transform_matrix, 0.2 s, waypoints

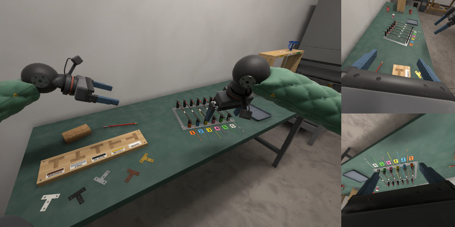R 662 36 968, 36 22 -91, -59 81 -4, 110. L 550 446 1030, 70 -54 -46, -64 -77 -8, 110. Camera 141 38 1277, 79 32 -53, 37 -93 0
right matrix: -0.722 -0.591 0.359 0.662 -0.552 0.805 0.216 0.036 -0.417 -0.042 -0.908 0.968; gripper: 0.110
left matrix: 0.312 -0.638 0.704 0.550 -0.349 -0.766 -0.540 0.446 0.884 -0.077 -0.462 1.030; gripper: 0.110

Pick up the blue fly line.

right matrix: -0.774 -0.579 0.256 0.688 -0.560 0.815 0.151 0.052 -0.296 -0.027 -0.955 0.931; gripper: 0.045
left matrix: 0.311 -0.638 0.704 0.550 -0.349 -0.766 -0.540 0.446 0.884 -0.078 -0.461 1.030
